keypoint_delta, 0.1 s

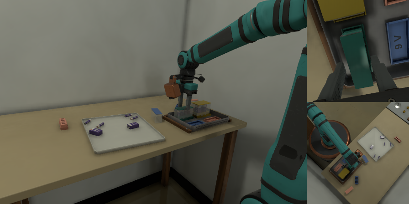R 167 295 926, 1 100 1, 56 0 -83, 43. Camera 367, 2 29 96, 100 -6 0

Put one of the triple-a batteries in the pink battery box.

R456471486511500510518500515
